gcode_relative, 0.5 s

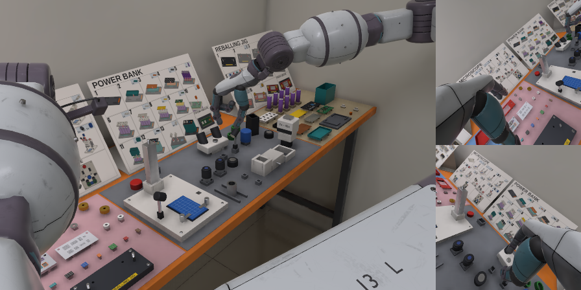R 802 -150 138, 5 4 -100, 94 35 6, 19, tips 21 31 153, 22 85 155, 9 54 93. L 725 419 224, 0 0 -100, -94 34 0, 119, tips 22 14 152, 30 -130 154, 6 -130 154. Base. Camera 129 645 608, 59 -66 -47, -75 -66 -2

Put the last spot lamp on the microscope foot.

T1 G91 G1 X9.8 Y-47.3 Z-9.7 A-0.2 B0.0 C-21.0 S18.7
